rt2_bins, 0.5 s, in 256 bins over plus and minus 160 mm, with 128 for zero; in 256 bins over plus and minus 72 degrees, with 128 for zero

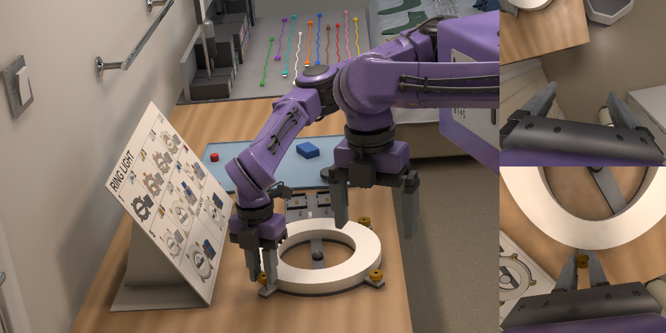R 579 20 45, 0 0 -100, -73 69 0, 23. L 472 328 281, 0 0 -100, -72 69 0, 94. Base. Camera 855 1316 868, -19 -89 -41, -96 26 -12

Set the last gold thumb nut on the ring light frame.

0 128 128 119 128 128 128 208 128 128 128 128 128 128 0 128 128 128
